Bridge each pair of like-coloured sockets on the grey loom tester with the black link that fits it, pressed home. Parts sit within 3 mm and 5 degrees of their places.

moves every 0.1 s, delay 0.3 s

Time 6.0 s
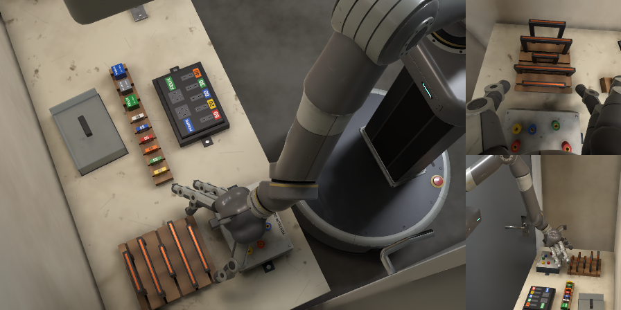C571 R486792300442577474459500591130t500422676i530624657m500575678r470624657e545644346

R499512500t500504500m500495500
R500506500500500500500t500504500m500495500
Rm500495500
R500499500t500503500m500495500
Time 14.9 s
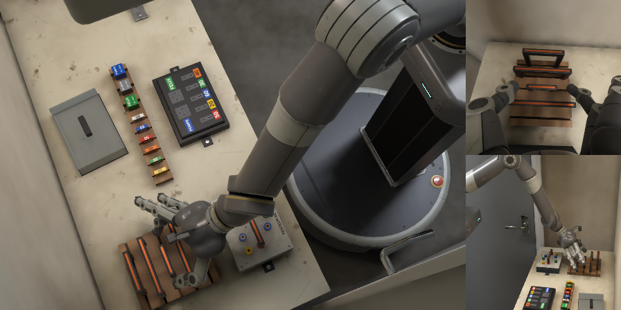C571 R467790293441576474459500591095t500440676i530624658m500557678r470623659e541650344

R498505500t500505500m500495500
R497509499500500499500m500495500
R497512499m500495500
R497512499501500499500t500503500m500495500
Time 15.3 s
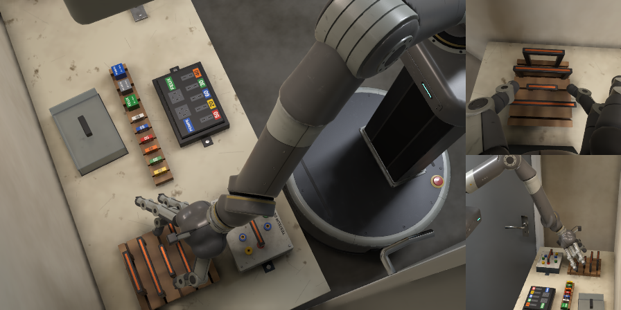C571 R468791293441576474459500591094t500440676i530624657m500557678r470622659e541651344

R499510500t500505500m500495500
R500507500m500495500
R500503500t500505500m500495500
R500501500t500505500m500495500
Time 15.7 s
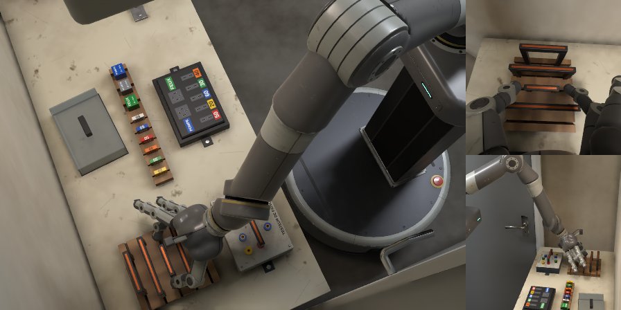C571 R466796293442577474459500591083t500445676i530624657m500550678r470622659e539655343

Rt500505500m500495500
Rt500505500m500495500
Rt500500501m500499500
Rt500517498i500497503m500474495r500501499
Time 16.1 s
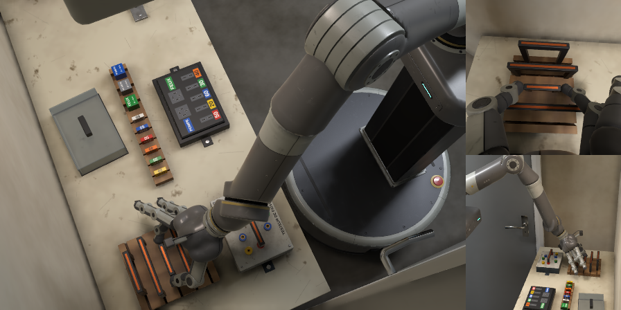C571 R466797293442577474459500591072t500450676i530624657m500545678r470622659e539656342

Rt500534492i500493506m500450482r500497502
Rt500547483i500493506m500436467r500494505
Ri500492506m500437468r500492506
Rt500548483i500492506m500435466r500494504
R500499500t500546483i500492506m500434466r500496503
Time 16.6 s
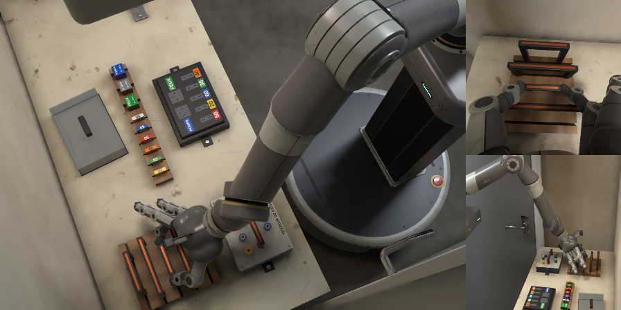C571 R466797293442577474459500591066t500453676i530622659m500542678r470620661e539656342

R500492500i500492505r500499501
R500484501500499500500i500492505
R500475501500494500500i500493504
R500470502500487500500i500493504
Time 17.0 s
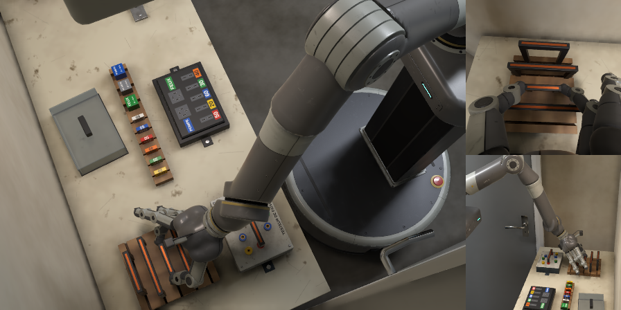C571 R466797292442577474459500591064t500455675i530612667m500542678r470607671e539656342

R502467503499482500500
R507468505499478499500i500495503r500499500
R514474507500477499500
R521483508500477500500
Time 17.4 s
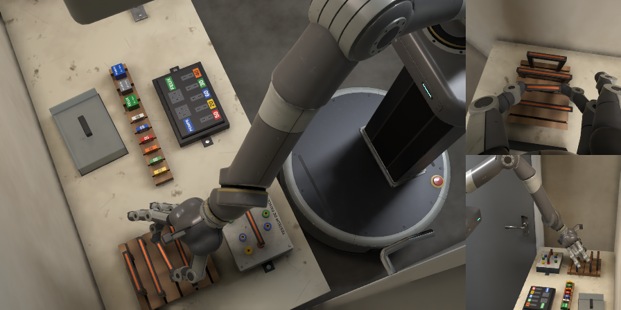C571 R467786293446577467448499585064t500455675i530602673m500542678r470609670e539648349

R525492509499476500500i500499500r500495503
R525496510499476499500r500493504
R525498510499476499500
R527499509499475499500i500498501
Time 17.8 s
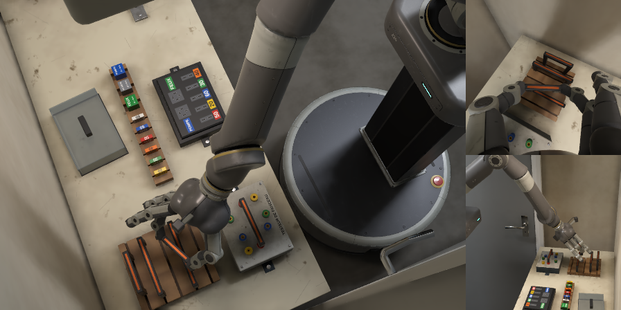C571 R473777295458578453425499566064t500455675i530599675m500542678r470607670e534641372

R528500509499474499500i500497501r500497501
R527500510499474499500
R527500511499474500500i500498501r500497501
R528500510499475500500r500496501e492536548
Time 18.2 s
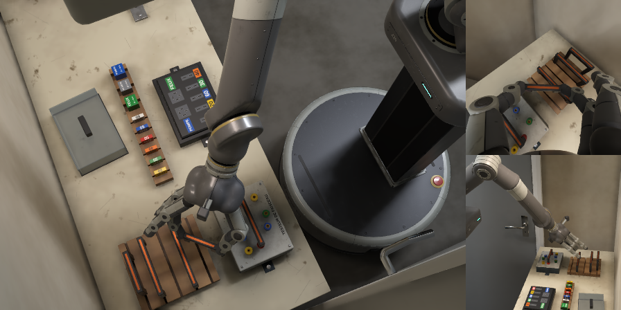C571 R485776299477578441407499536064t500455675i530598675m500542678r470601674e526646397

R530501509499475499500
R530502510500475499500
R528507509500478499500
R523514507500482499500
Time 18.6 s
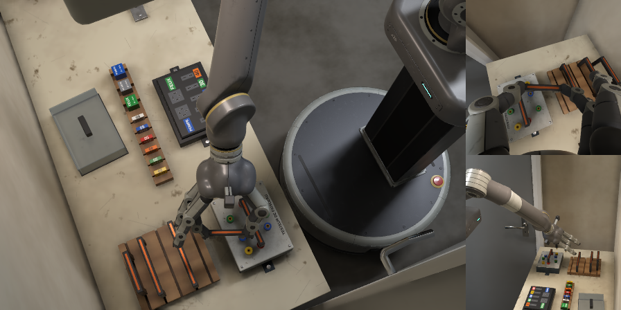C571 R499776304503578437400499494064t500455675i530595676m500542678r470596676e522658418

R516517504500487499500
R508515502500492499500
R503511501500496500500
hold
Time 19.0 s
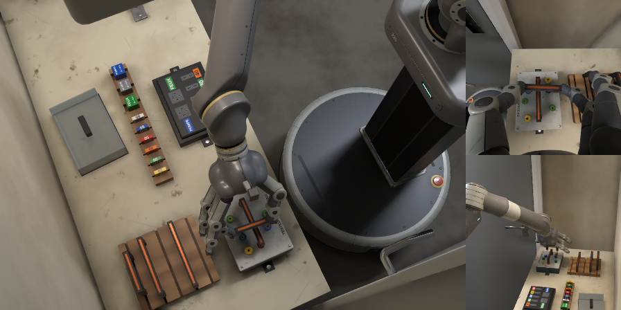C571 R509779308521578440406499466064t500455675i530595677m500542678r470594676e520670427

hold
hold
R501501500
R502502499
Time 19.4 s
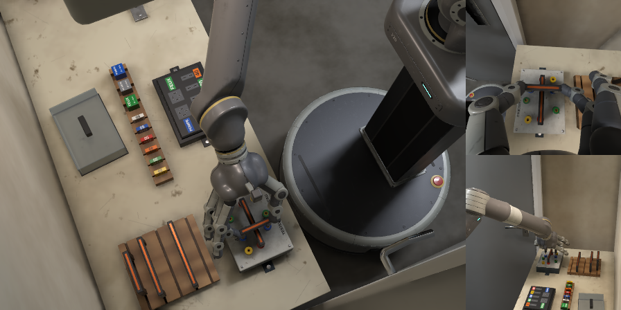C571 R511784309526577442409499459064t500455675i530595677m500542678r470594676e518675427

R502503499
R501505500
R500505500
R500505500
R500505500
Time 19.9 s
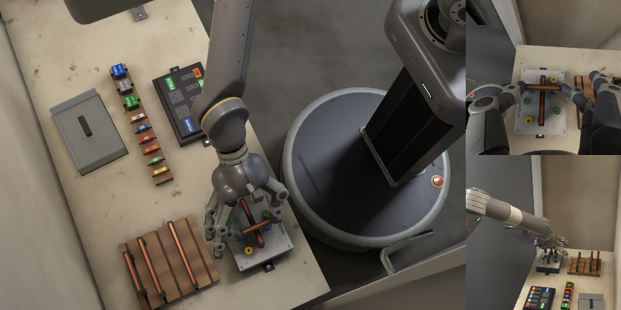C571 R512785308526577442409500459064t500455675i530595677m500542678r470594676e518675426

R500505500
R500506500
R500506500
R500505500
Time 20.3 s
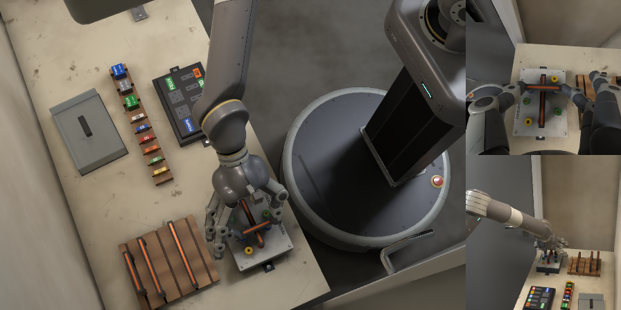C571 R512787308526577442409499459064t500455675i530595677m500542678r470594676e517677426

R500506500
R500508500
R500510500
R500512500
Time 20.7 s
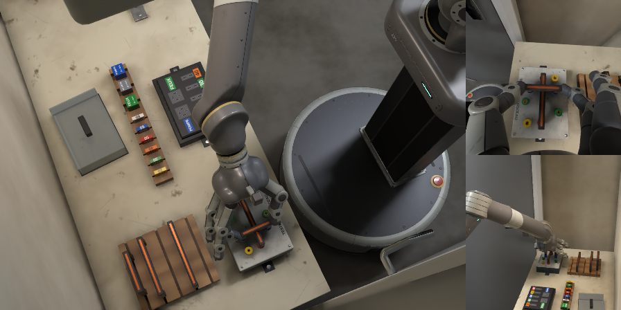C571 R512789308525577442409499459064t500455675i530595677m500542678r470594676e517678426

R500514500
R500516500
R499500500
hold
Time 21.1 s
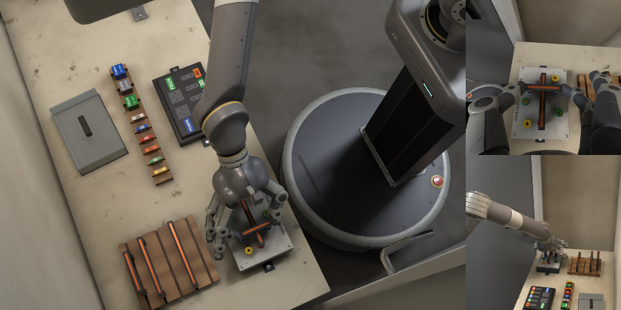C571 R512789308525577442409499459064t500455675i530595677m500542677r470594676e516679426

R500502499
hold
R500501500500500499500
hold
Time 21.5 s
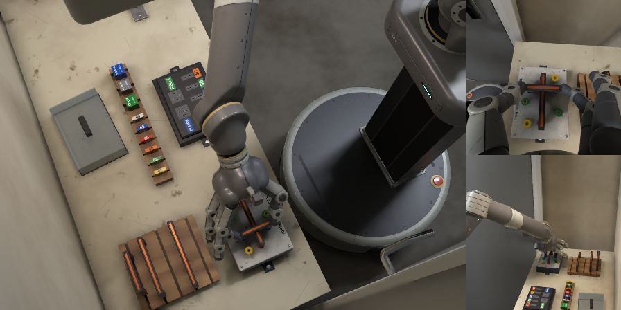C571 R512789308525577442409499459064t500455675i530595677m500542677r470594676e517678426

hold
R500499500
R500497500
hold
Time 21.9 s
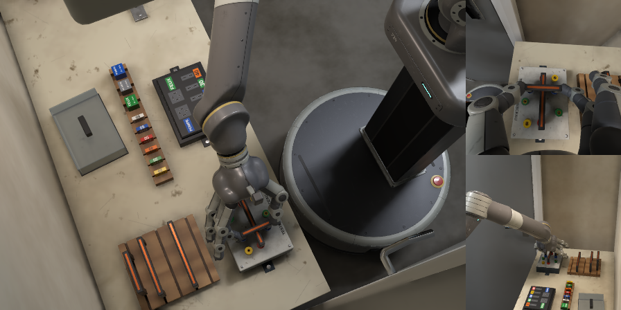C571 R512789308525577441409499459064t500455675i530595677m500542678r470594676e517678426

hold
R500499500t500538489m500444477
Rt500515497m500476495
Rt500499500m500500501
R500500500t500498500m500501500
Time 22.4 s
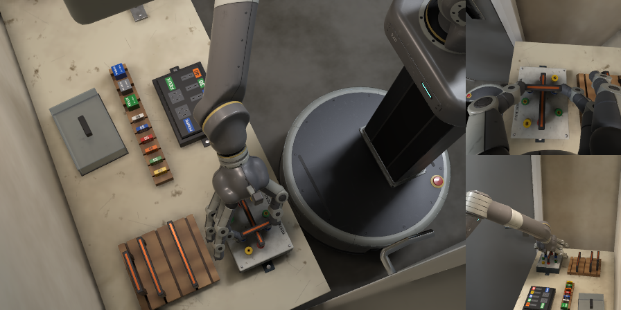C571 R512789308525577442409499459064t500455675i530595677m500542678r470594676e517678426

Rt500497500m500503500
Rt500497500m500503500
Rt500489501i500513493m500512500r500513494
Ri500517491m500511500r500517491
Rt500493501i500519489m500508500r500520488
Ri500515490r500517488
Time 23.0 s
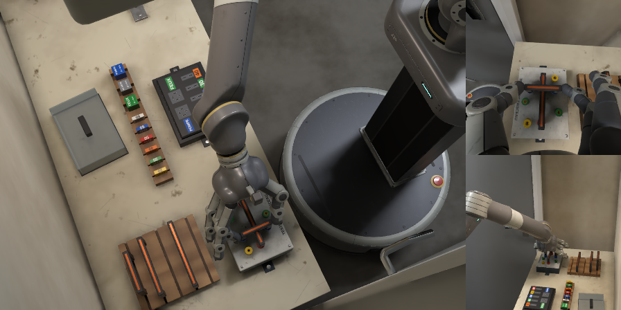C571 R512789308525577442409499459073t500451675i530595676m500546678r470595676e517678426

Ri500509493r500513491
Ri500506495r500509493
R500498500t500495500i500505496m500506500
R499488500t500486500m500515500r500502498
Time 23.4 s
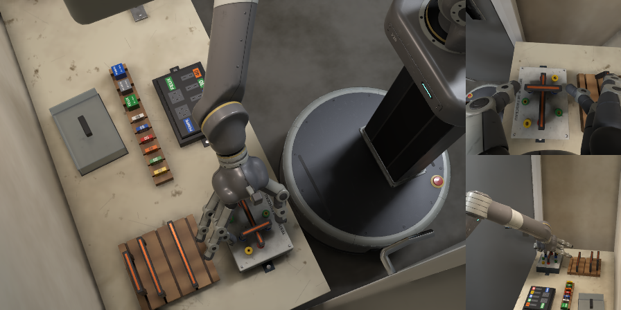C571 R512789308526577442409499459091t500442676i530615665m500556678r470615664e517678426

R496479499500502500500t500479500i500505496m500522500
R486481495500510500500t500472499i500504496m500526499
R475488491499518499500t500477499m500520499
R470494490498523499500t500487499i500503497
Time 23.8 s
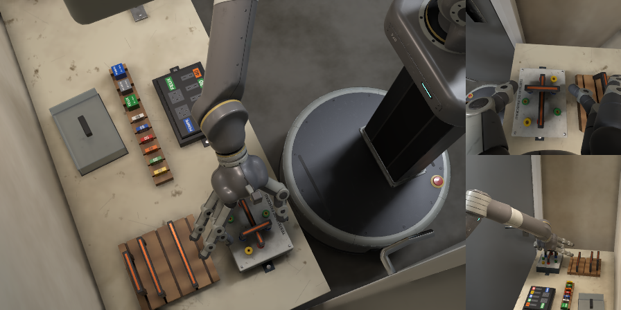C571 R511786308525577442408499460107t500435676i530621660m500565679r470624658e517677426

R470498490498525500500t500495500i500505496
R472499490499526500500i500503497
R474499490499526500500i500503497
R475500490498527501500i500501499
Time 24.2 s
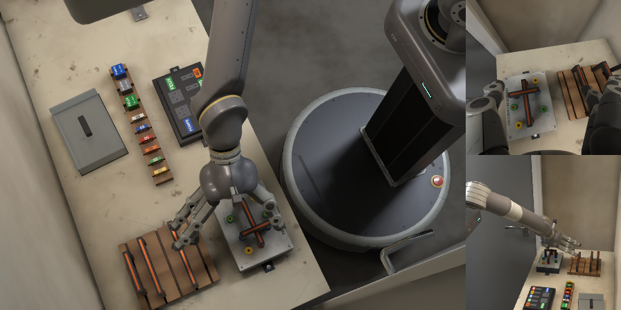C571 R500781304509576436401500487153t500411676i530621660m500589678r470624657e519669424

R475500491498527502500
R474500491499527502500
R474500490499527501500
R474500490499527502500
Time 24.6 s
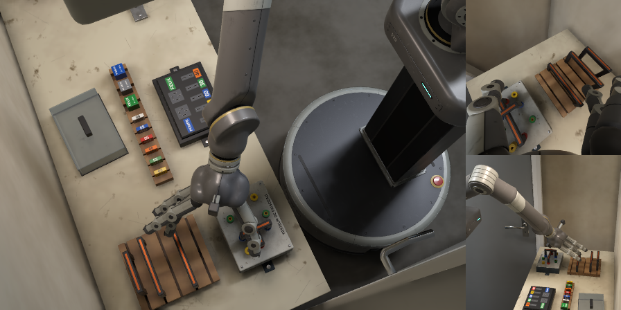C571 R488781300483574435404501526153t500409676i530625657m500589678r470624657e521657409

R474501490500527502500
R472502489500527502500
R471503488500526502500
R473505489500523502500
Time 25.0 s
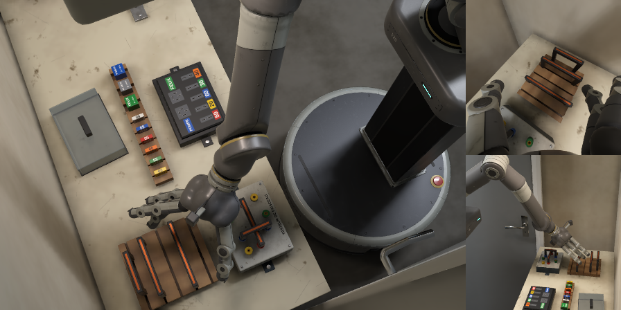C571 R478781296461573444419501558153t500409676i530625657m500589678r470624657e525648386

R476508490501520502500e517510448
R483511493501514502500e512513459
R490512495501509501500
R495508499
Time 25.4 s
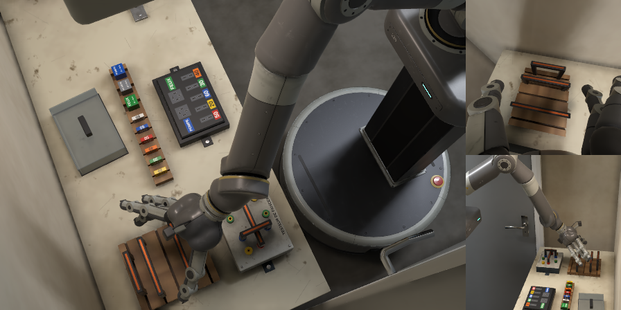C571 R465782291442572461446502584153t500409676i530625657m500589678r470624657e532648362

R499502500500501501500
R500500501
hold
R500501500t500504500m500495500
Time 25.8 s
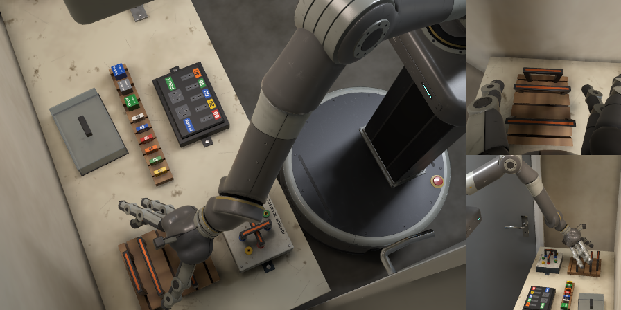C571 R460786289436571471459500591153t500409676i530625657m500589678r470624657e535653350

R499505499m500494500
R497510499t500504500m500495500
R497513499t500504500m500495500
R497513499m500495500
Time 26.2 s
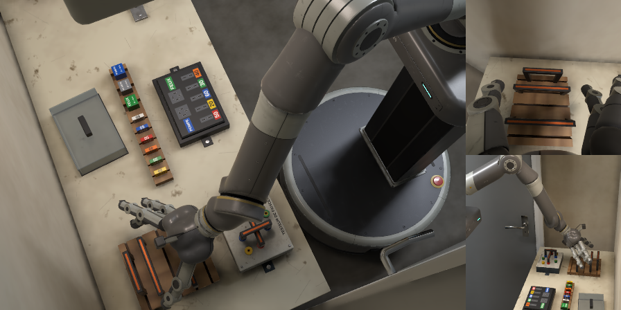C571 R460787289436571471459500591151t500412676i530625657m500586678r470624657e535653350

R499510500t500503500m500495500
R500507500t500503499m500495500
Rt500503499m500495500
R500501500t500503500m500495500
